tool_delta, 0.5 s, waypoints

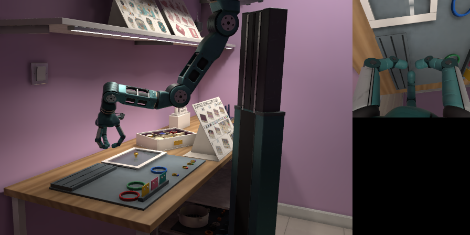R -266 372 1359, 6 100 -3, 49 -5 -87, 19, tips 0 -18 136, 16 9 137, -15 9 136. Base. Camera 489, 0 17 98, 100 -2 0

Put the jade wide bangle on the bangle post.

R501647513505498489501t500500501i500500500m500500501 B500500500
